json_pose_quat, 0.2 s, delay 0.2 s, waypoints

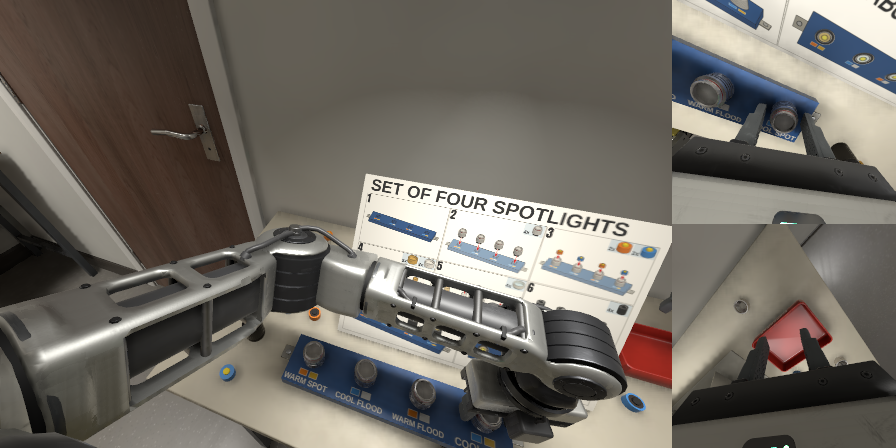R 500 -480 93, 0 0 -100, -53 -85 -1, 44. L 281 -159 42, 0 0 -100, 13 -99 0, 50. Base. Camera 120 23 506, 71 20 -67, 27 -96 0
{"right": {"position": [0.500, -0.480, 0.093], "rotation": [0.002, -0.960, 0.278, -0.002], "gripper": 0.044}, "left": {"position": [0.281, -0.159, 0.042], "rotation": [0.001, 0.998, 0.065, -0.001], "gripper": 0.050}, "base": [0.000, 0.000, 0.000]}

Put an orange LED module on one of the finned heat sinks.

{"right": {"rotation": [0.002, -0.961, 0.276, -0.001]}, "left": {"position": [0.287, -0.140, 0.082], "rotation": [-0.001, 1.000, -0.008, 0.008], "gripper": 0.042}, "base": [0.000, 0.000, 0.001]}
